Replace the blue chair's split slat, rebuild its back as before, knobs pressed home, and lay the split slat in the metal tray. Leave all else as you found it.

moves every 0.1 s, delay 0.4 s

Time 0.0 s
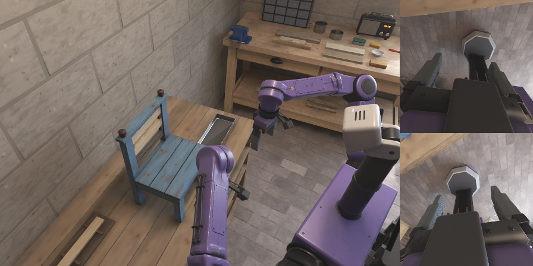C544 R558699447500600500566500575094e639654466 L509697372500600500566500575094e507665291

hold
R500497500 L500497500
R500490500e500491500 L500490500e500491500
R500480500e500482499 L500480500e500481500
R500472500e500474499 L501472500e501473500
R501469500e500472499 L501469500e501471501
R501471500e500472499 L501471500e501472500
R500477500e500474501 L500477500e499475499
R500487500e500482502 Le498483499
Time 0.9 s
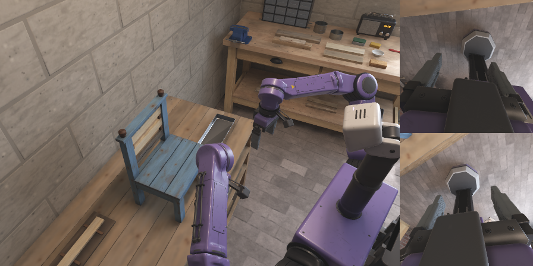C544 R558697447500600500566500575094e639652466 L509694372500600500566500575094e508663291

hold
R500499500 L500499500
hold
hold
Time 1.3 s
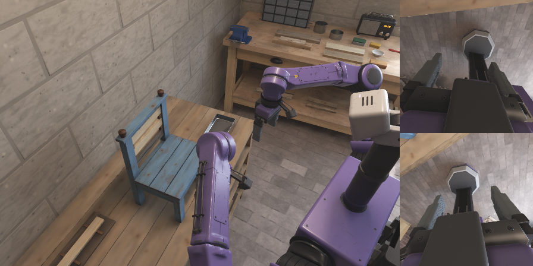C544 R558686447500600500566500575094e639641466 L509683372500600500566500575094e508652291

hold
hold
R497500503501501502500 L496500502502499502500
R493500507503502504500 L491500506504498504500e495506500
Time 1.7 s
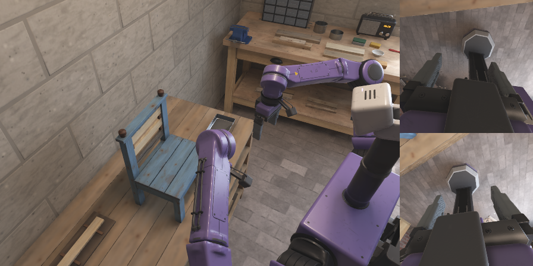C544 R558686447500600500566500575094e639640466 L509683372500600500566500575094e507651291

R486499514507504508500 L481499513508497507500e492511500
R479496521510505512500 L472497520513495511500
R469492530514508518500 L460493528520493515500
R460487537517509524500 L451488534525491519500
R454479541519510530500 L444479538531490521500
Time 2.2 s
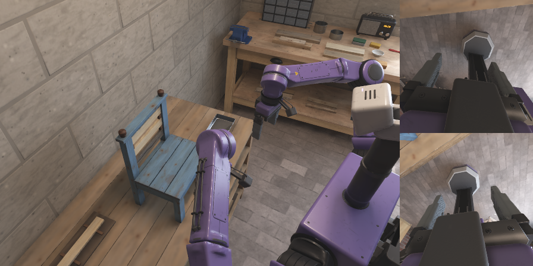C544 R557685448497600502567500574094e639640467 L508683373497600503565500576094e506653292

R450470543519509535500 L441470539535489522500
R448460540519508538500 L441460538538489522500
R449452536518506540500 L443452534540489522500
R451444527516502541500 L447444528541491521500
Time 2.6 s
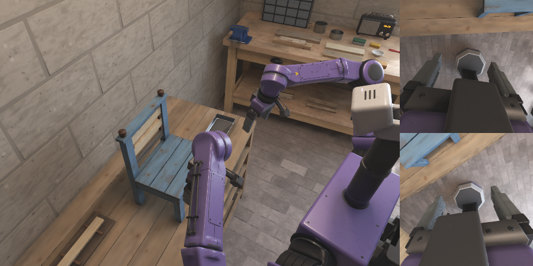C544 R548684456482597515572502569094e639640467 L497681381483597519560495580094e505656291

R455438520515499542500 L452438521542493521500
R459433509513494542500 L458432514542496520500
R464430500512490541500 L464428507543498520500
R470429488511485540500 L472424498542501521500
